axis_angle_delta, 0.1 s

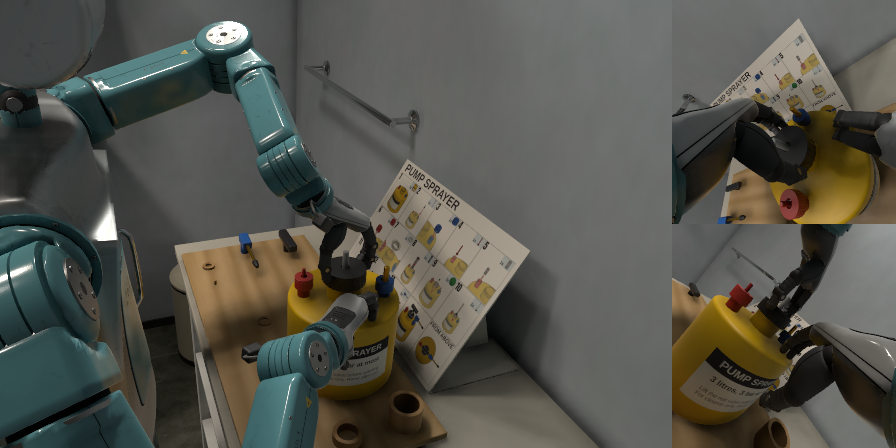R 448 -55 151, 43 34 -83, 66 52 55, 70, tips 15 5 125, 24 89 125, 6 90 125. L 470 41 217, 0 0 -100, -96 -27 0, 63, tips 15 -9 125, 23 -86 125, 6 -87 126. Base. Camera 143 -644 696, 36 81 -47, 92 -39 5

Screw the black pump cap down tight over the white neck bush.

right position: 0.0 -0.1 -1.0; rotation: -0.49 0.86 -0.12 2.1; gripper: 5.5; thumb: 0.0 0.0 0.0; index: 0.0 0.0 0.0; middle: 0.0 -1.2 0.0
left position: 0.1 0.1 -0.1; rotation: 0.00 0.00 -1.00 26.5; gripper: 4.8; thumb: 0.0 -2.0 -0.2; index: -0.1 1.0 0.0; middle: 0.0 1.0 -0.1
base: 0.0 0.0 0.0
